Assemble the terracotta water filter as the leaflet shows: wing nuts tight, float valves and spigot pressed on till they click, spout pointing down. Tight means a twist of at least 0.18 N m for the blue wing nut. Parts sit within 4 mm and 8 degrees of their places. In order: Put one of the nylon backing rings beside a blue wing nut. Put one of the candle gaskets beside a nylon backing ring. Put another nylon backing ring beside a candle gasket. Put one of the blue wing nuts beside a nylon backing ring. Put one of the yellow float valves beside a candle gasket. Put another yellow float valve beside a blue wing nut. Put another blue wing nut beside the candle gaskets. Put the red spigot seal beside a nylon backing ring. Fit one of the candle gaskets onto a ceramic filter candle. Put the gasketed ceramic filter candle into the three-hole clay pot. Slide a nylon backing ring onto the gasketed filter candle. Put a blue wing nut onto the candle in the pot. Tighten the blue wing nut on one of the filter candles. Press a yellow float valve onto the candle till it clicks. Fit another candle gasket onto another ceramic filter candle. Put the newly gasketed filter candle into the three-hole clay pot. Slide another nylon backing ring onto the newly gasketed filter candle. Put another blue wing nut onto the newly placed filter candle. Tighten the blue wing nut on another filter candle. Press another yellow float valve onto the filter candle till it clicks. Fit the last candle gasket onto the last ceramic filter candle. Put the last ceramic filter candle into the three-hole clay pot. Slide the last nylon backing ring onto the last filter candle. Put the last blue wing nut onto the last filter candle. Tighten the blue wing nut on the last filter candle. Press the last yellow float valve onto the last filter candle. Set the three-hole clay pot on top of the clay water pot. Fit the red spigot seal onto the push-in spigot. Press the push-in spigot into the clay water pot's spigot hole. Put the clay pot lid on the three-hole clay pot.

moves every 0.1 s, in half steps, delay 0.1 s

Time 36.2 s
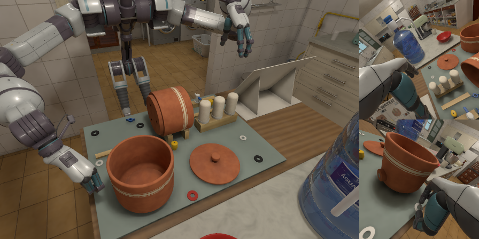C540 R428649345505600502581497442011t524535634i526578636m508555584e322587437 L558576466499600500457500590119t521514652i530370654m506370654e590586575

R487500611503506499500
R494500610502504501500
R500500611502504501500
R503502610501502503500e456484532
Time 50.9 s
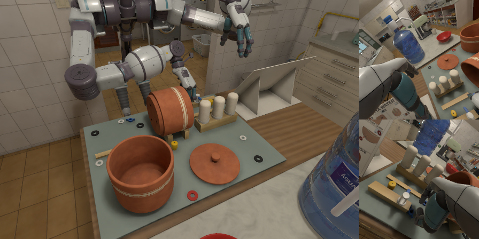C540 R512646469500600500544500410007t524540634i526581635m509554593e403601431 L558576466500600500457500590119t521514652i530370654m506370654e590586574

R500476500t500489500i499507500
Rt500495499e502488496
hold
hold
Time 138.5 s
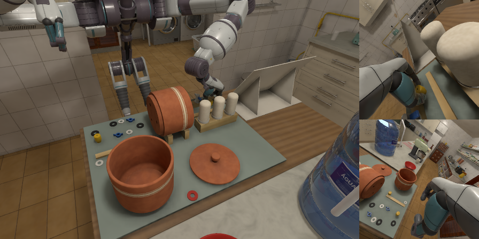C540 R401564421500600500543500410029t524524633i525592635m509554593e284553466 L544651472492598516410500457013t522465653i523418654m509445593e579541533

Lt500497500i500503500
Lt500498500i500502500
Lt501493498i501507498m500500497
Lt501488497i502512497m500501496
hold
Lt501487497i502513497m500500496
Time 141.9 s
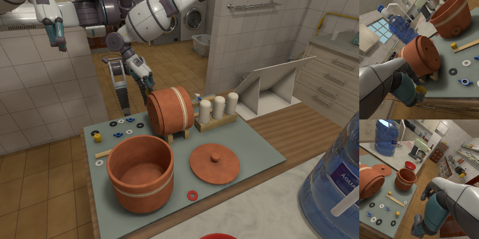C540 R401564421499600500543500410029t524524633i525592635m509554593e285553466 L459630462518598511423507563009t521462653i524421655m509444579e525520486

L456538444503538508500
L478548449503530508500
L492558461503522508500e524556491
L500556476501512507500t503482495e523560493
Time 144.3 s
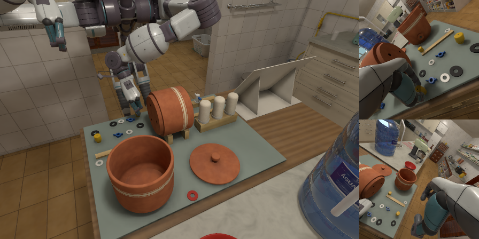C540 R401564421500600500543500410029t524524633i525592635m509554593e284553466 L448651449514598510446500584009t521462653i524421655m509444579e526543480

hold
Lt503486496i502514496
Lt501495499i500506499
Lt500501500i500499500
hold
Lt500501500i500499500
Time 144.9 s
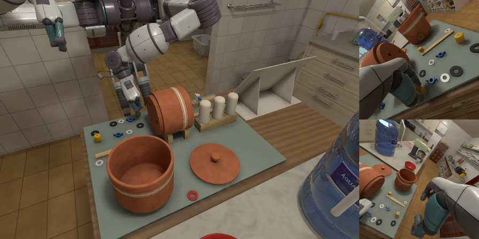C540 R401564421500600500543500410029t524524633i525592635m509554593e284553466 L448651448514598510446500584011t522463653i523420655m509444579e526543480

hold
Lt500502500i500498500
Lt500507500i499494500m500501503
Lt500508500i499493500m500502508
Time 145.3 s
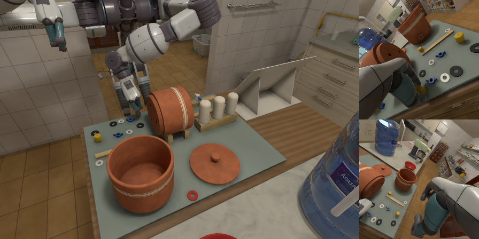C540 R401564421500600500543500410029t524524633i525592635m509554593e284553466 L448651449514598510446500584013t521465653i523418655m509444579e526543480

Lt500505500i499496500m500502509
Lt500501500m500501509
Li500501500m500499507
Lm500500503
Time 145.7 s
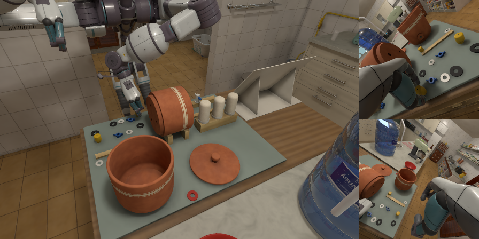C540 R401564421500600500543500410029t524524633i525592635m509554593e284553466 L448651449514598510446500584021t521471653i522413655m509447589e526543480

Lm499499503
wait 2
L500498500
L500482500
L499464502
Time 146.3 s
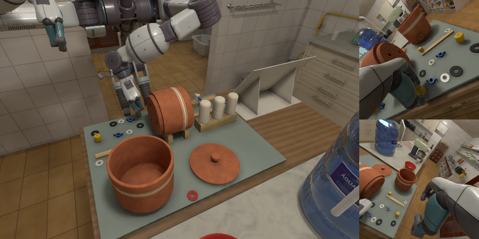C540 R401564421500600500543500410029t524524633i525592635m509554593e284553466 L448650449514598510446500584021t521471653i523414655m508446593e526543480

L499444502
L501434503e508454515
L507418512500502500500e519442525
L514408527502506501500e532438535
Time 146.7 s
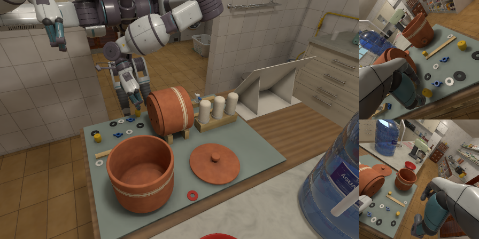C540 R401564421500600500543500410029t524524633i525592635m509554593e284553466 L448638449514599509446500584021t521470653i523414655m508445593e528537482

L530408539503506504500e555438553
L546416542505506504500e569446564
L563424539506506505500e585456578
R504498502t500501500i500498500 L575426533505504504500e589458589
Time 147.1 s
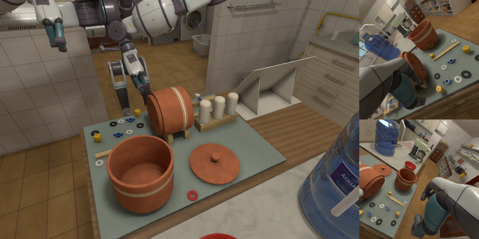C540 R401564421500600500543500410029t524524633i525592635m509554593e284553466 L455620457513599510450498586021t521470653i523414655m508445593e538524492

R518508509t500504500i500495500 L582434532505502504500e595466598
R540516519501502503500 L585436531504502506500e589474606
R565526531505504504500t500505500i500496500 L588440529504502506500e588482613
R583532539504504506500t500501500i500499500 L592444526505502504500e583490615
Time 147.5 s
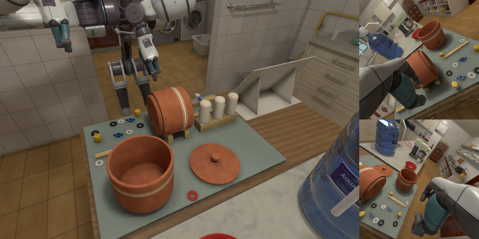C540 R406566424499600500542501409023t524527633i525588635m509554593e287552463 L471606463509599512452494587021t521470653i523414655m508445593e556517512

R591536541504504506500t500502500i500497499m500500498 L593446524503502504500e577494618
R592538544504506506500t500500501i500499500m500500501 L592448526502502505500e570506622
R591538546505506504500t501500500i500499500m500500501 L591446528e567512625
R590538547503504504500t500501500i500501500m500500501 L592448530500500504500e557514627
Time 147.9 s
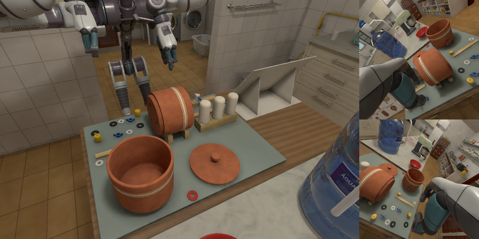C540 R424573433495600503539505408020t524529634i525585635m509554592e302550448 L490595468506599513454491588021t521470653i523414655m508445593e573516537

R588540548503504504500 L591450532e551518626
R588540548503504504500 L591450532498502504500e544526627
R588540548501506503500 L593452533496502503500e537534626
R587540550e614478455 L593450533495502502500e533538626
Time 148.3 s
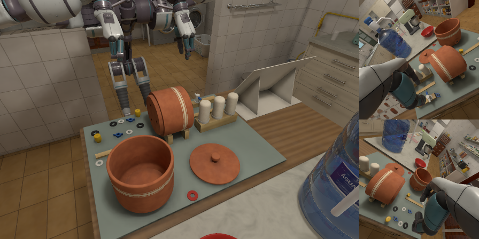C540 R442582443493600506535508407020t524530633i525586635m509554593e324548434 L509585475503599512455491589021t521470653i523414655m508445593e583521563

R584544551499504502500e612466465 L593454538495502502500e524544622
R582544552500504500500e612456474 L589454540494502504500e518550620
R582546552498506499500e614456479 L589454540492500503500e514560611
R582548552496506498500e618454485 L589454540492500503500e509566602
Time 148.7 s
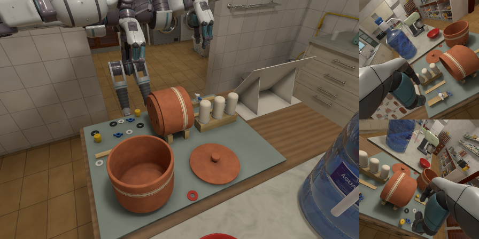C540 R459591453492600505532508406020t524530633i525586635m509554593e348542426 L528575482501600507456494590021t521470653i523414655m508445593e589529588

R580550551496504498500e621458491 L589458540493502501500
R578552550496504498500e623478492 L586462539493502501500
R576554549495506496500e624482499 L568466530493500501500
R575560547495506496500e625480506 L545476521496500500500
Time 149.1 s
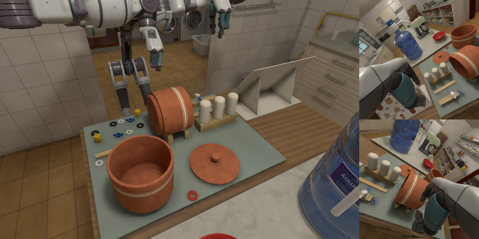C540 R475601464493600503528505404020t524530633i525586635m509554593e373534424 L545567490500600501457499590021t521470653i523414655m508445593e589542608

R575560538495506496500e622492514 L522486510
R573570533497506496500e615524510 L507498503
R572576525497508496500e605544508 L501502498500500500500
R569578517498508495500e594552512
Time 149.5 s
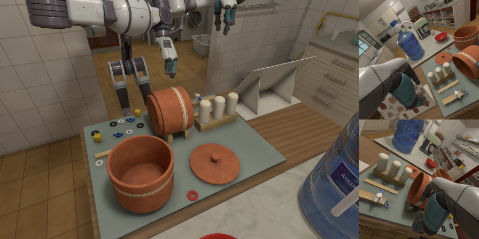C540 R491615471495600500524501403020t524530633i525586635m509554593e398534426 L550564492500600500457500590021t521470653i523414655m508445593e589545614

R565582509498508495500e579556511
R562586501500510496500e566562509
R557588492500510496500e556564509
R554590488500510496500e549564510
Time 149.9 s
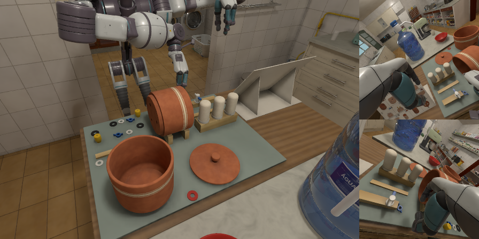C540 R504632473497600500517500401020t524530633i525586635m509554593e416544428 L550564492500600500457500590021t521470653i523414655m508445593e589545614

R542582487500508496500e534556507
R531570490500506496500e525548508
R516558494e515540505
R506544496e509528504
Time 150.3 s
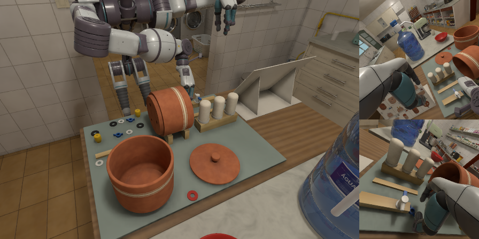C540 R513648471499600500512500401020t524530633i525586635m509554593e424556430 L550564492500600500457500590021t521470653i523414655m508445593e589545614

R499526497
hold
R500500500
hold
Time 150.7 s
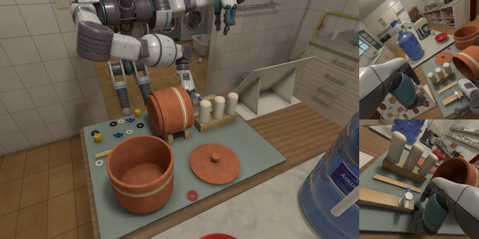C540 R513653471500600500512500401020t524530633i525586635m509554593e425560430 L550564492500600500457500590021t521470653i523414655m508445593e589545615

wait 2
R498502499
R499506497
R501508498
R501510498
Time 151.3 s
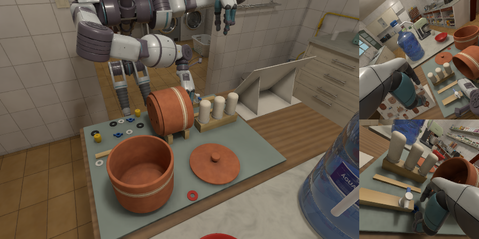C540 R513653470500600500512500401020t524530633i525586635m509554593e425560430 L550564492500600500457500590021t521470653i523414655m508445593e589545615

R501510498
R501510498
R502510496
R501510498
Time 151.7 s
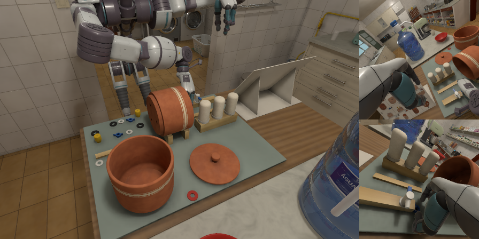C540 R513655470500600500512500401020t524530633i525586635m509554593e425562430 L550564492500600500457500590021t521470653i523414655m508445593e589545615

R499510497
R500510500
R500510500
R500510500
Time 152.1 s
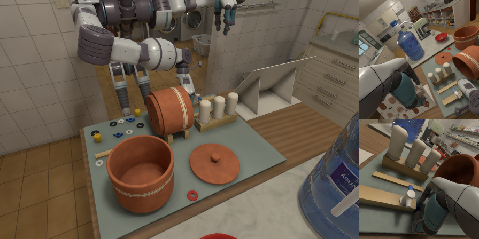C540 R513657470500600500512500401020t524530633i525586635m509554593e425563430 L550564492500600500457500590021t521470653i523414655m508445593e589545615

R501508498
R500510500
R500508500
R500508500
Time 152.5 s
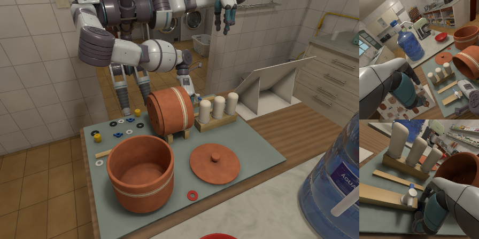C540 R513659470500600500512500401020t524530633i525586635m509554593e426565431 L550564492500600500457500590021t521470653i523414655m508445593e589545615

R500504500
R500506500
R500504500
R500506500e505498503
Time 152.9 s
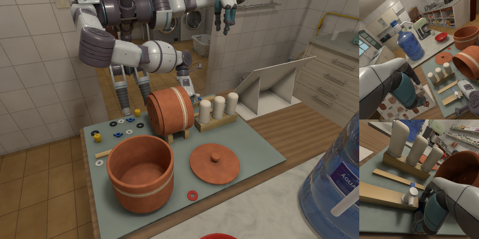C540 R513661470500600500512500401020t524530633i525586635m509554593e426566431 L550564492500600500457500590021t521470653i523414655m508445593e589545615

hold
R500504500
R500500500i500500501
hold
hold
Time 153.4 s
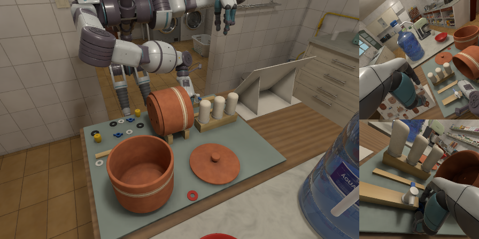C540 R513661470500600500512500401019t524530633i525586635m509554593e426565431 L550564492500600500457500590021t521470653i523414655m508445593e589545615

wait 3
Rt500503500i500497501
Rt500505500i500495500
hold
Ri501495500
Ri501495500
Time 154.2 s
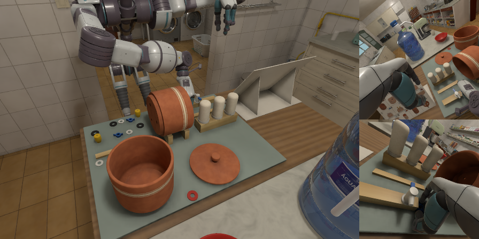C540 R513661470500600500512500401014t524534633i526582635m509554593e426565431 L550564492500600500457500590021t521470653i523414655m508445593e589545615

Rt500501500
Rt500502500i500495500
Rt500503500i500496501
Rt500500499i500499500
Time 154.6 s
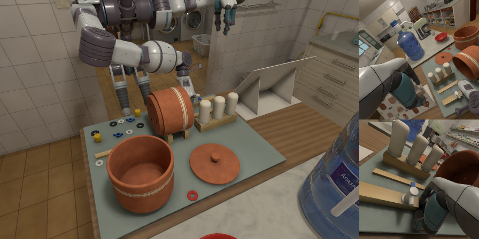C540 R513661470500600500512500401009t524536633i527577635m509554593e426565431 L550564492500600500457500590021t521470653i523414655m508445593e589545615

Rt500502498i500498498m500500498
R499504502t501505497i501496497m500499496
R500502500t501506498i501495498
R500500500t501507498i501494498m500500496
